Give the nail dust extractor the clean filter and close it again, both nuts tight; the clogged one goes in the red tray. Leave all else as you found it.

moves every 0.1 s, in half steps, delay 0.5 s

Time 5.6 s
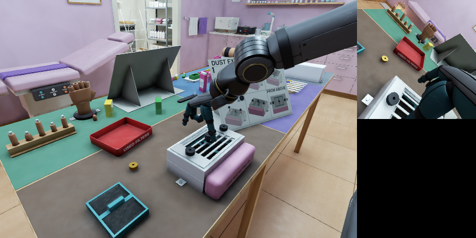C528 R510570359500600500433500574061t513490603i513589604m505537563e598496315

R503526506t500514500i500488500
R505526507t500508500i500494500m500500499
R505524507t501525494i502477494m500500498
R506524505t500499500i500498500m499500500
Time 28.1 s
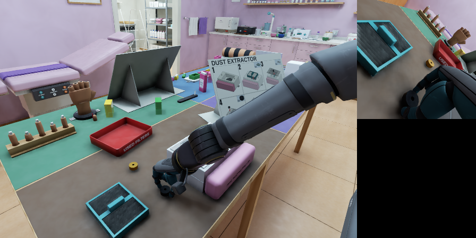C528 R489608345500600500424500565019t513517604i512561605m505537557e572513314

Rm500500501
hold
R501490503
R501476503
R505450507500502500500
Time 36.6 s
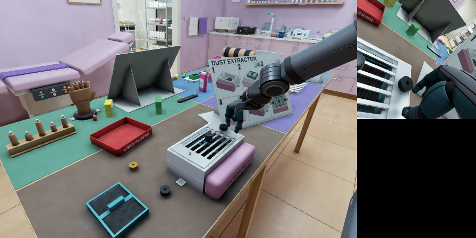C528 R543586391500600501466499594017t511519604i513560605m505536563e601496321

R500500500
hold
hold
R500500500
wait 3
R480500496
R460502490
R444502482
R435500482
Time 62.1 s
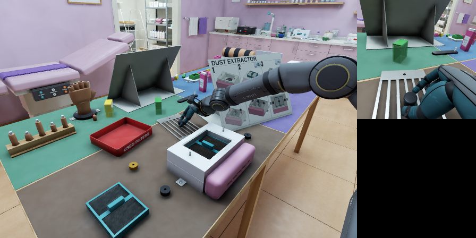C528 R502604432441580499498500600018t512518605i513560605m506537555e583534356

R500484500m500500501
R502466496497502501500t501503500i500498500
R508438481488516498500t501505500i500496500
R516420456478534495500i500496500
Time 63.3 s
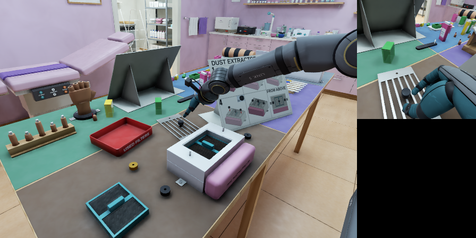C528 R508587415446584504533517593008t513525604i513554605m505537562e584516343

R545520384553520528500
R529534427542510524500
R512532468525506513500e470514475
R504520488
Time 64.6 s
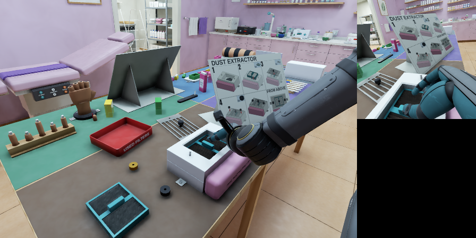C528 R524584374441561554568500574011t513522604i513556605m505537562e586502313

hold
hold
Rt500502500i500499500
Rt500504500i500497500
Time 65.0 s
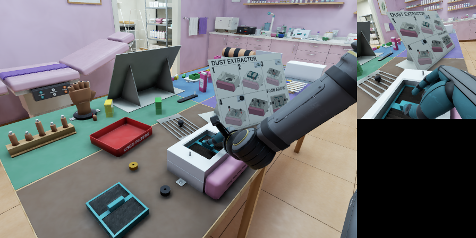C528 R522590376441561554568500574011t513522604i513556605m505537562e581505314

hold
Rt500504500i500497500
Rt500503500i500497500
Rt500503500i500497500
Rt500503500i500496500
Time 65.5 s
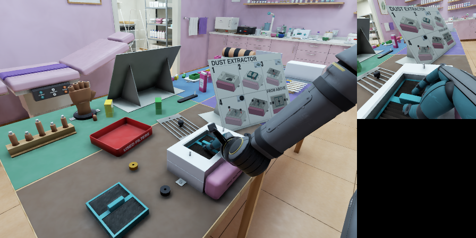C528 R522593376441561554568500574011t513523604i513555605m505537562e579507314

Rt500503500
Rt500500499i500499500
Rt501505498i501496498m500500499
Rt501509497i502491497m500500497
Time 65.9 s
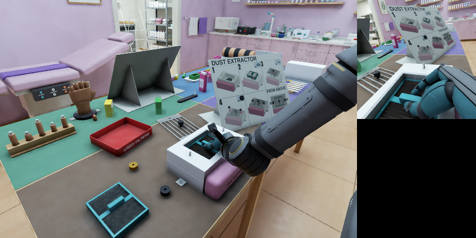C528 R522593376441561554568500574005t513527604i513552605m505537562e579506314

Rt501511496i502489496
Rt501511497m500500497
Rm500500497
hold
Rm500500497
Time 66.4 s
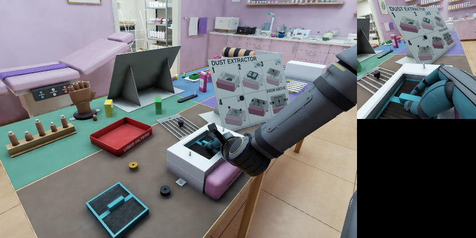C528 R522593376441561554568500574002t513529604i513550605m505537562e579507314

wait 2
R501480503m500500498
R501460503
R502442501
R499436502m500501498
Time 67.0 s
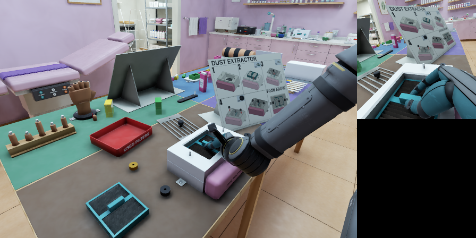C528 R522593376441561554568500574001t513530604i514549605m505537556e579507314

R488434514500496500500
R473436531500494500500
R448450556500490500500
R425468578500490500500
R409488592500488500500
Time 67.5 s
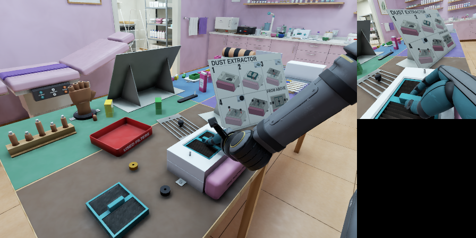C528 R522587376441561554568500574001t513530604i514549605m505537554e584503314

R402502600500488500500
R406512597502490501500
R411518591501490503500
R427520575
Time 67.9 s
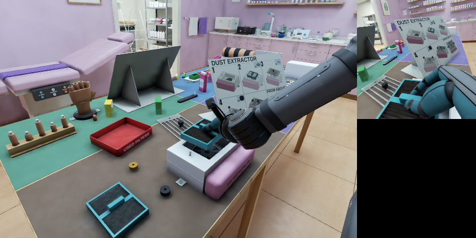C528 R516578381440561551565500576002t513530604i514549605m505538553e585503316

R444516559499494502500
R468510535
hold
R497502505
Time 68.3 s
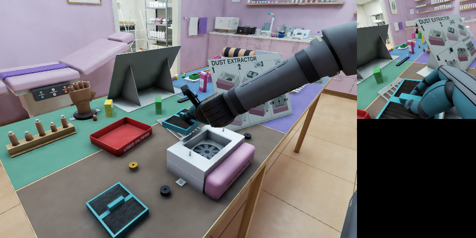C528 R501578397437561548561500580002t513530604i514549605m505538553e575513324

hold
hold
hold
B501501500
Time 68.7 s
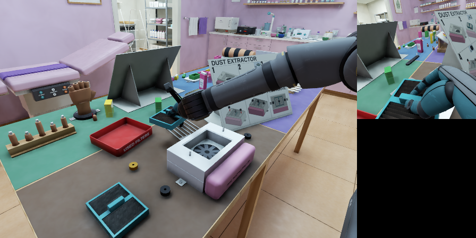C528 R492580406436561546558500581002t513530604i514549605m505538553e570520329

B505508500
B512520500
B520534500
B526545500
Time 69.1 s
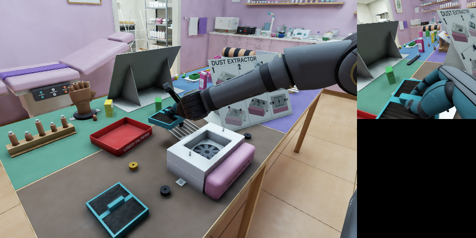C528 R491581406435561546558501581002t513530604i514549605m505538553e570520329

B530550499
B530549499
B526543499
B519532500
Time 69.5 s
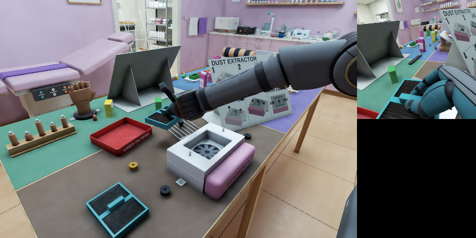C528 R484580405435561546558501582002t513530604i514549605m505538553e563520327

Rt502510497i501491497 B510518500
hold
hold
hold
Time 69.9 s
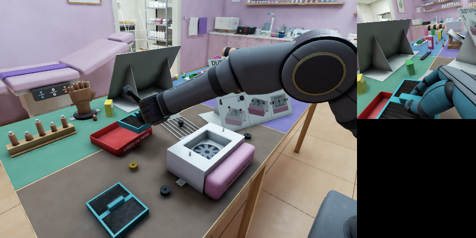C528 R462581399435561546558500581002t513530604i514549605m505538553e541520322

hold
hold
hold
R485504515500498500500
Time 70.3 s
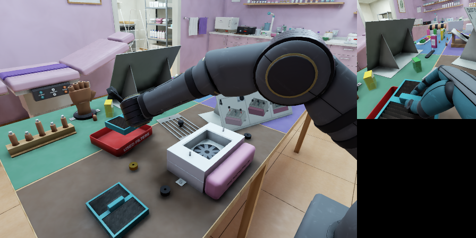C528 R458581398435561546558501581002t513530604i513550605m505538553e536520320

R468512531
R450532548500496500500
R444546556502494501500
R455554547
R469552533502494501500
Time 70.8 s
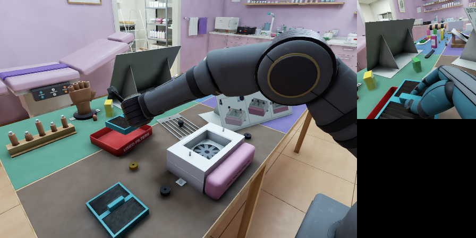C528 R458581398435561546558501581002t513530604i513550605m505538553e536521320

R487536516
hold
R499504502
hold
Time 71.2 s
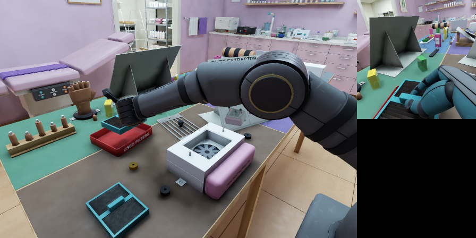C528 R450586405434561544556500583002t513530604i513550605m505538553e531535327

hold
R502498501
R502512501
R500536500
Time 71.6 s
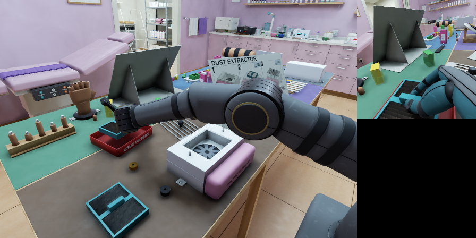C528 R447592408433561543555500584002t513530604i513550605m505538553e530540328

R500556500
R500558500
R502544501t501505498i501495498
R502524501t501500500i500499500
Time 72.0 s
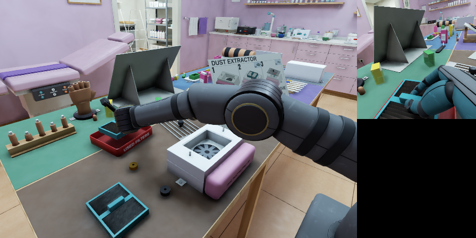C528 R447592408433561543555500584002t513530604i513550605m505538553e530541328

Rt500499500i500501500
Rt500499500i500502500
Rt500498500i500502500
Rt500497500i500503500
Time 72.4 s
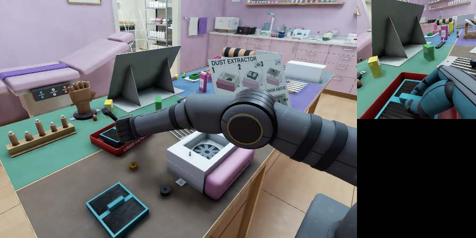C528 R446601408433561543555500584002t513530604i513550605m505538553e529546329

Rt500497500
Rt500497500i500502500m500499503
Rt500497500i500502500
Rm500499506
Rm500500503
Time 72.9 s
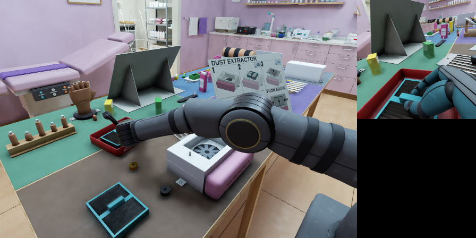C528 R446602408433561543555500584005t513527604i513552605m505538553e528547329

Rm500500502
Rm500500502
hold
Rm500500502
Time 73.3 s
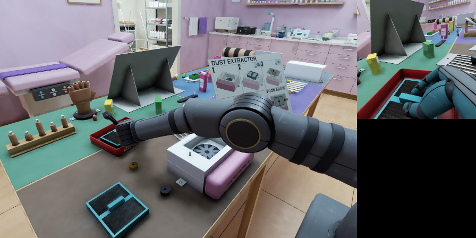C528 R446602408433561543555500584010t513524604i513555605m505537555e528547329

Rm500500502
R502496501
R502482501m500500502
R501464498500498500500
R503454486507484499500
R506454471513466498500
R513464453513452496500
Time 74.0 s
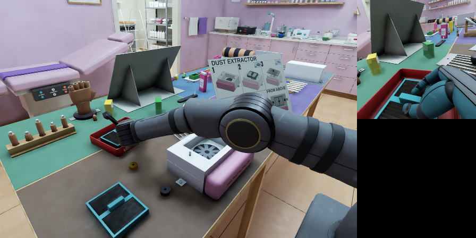C528 R447602408433561543555500584011t513523604i513556605m505537561e528547329

R518472439509446496500e515406438
R523478431501444494500
R527484419493440492500
R529486407488434489500
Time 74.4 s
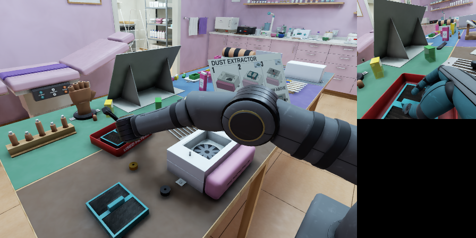C528 R446596406431559541548497588011t513523604i513556605m505537562e529539327

R526484390484428487500
R524480372484422483500
R520478362486420475500
R520478357492422464500
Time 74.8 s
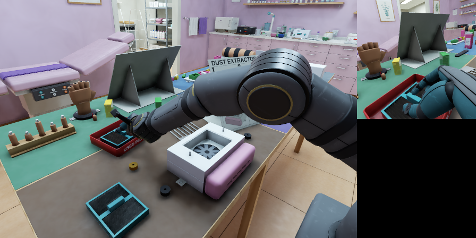C528 R449592394423561519518492598011t513523604i513556605m505537562e533524319

R519482356501426455500
R519488356513432448500
R516496362527438444500
R514502370540446444500
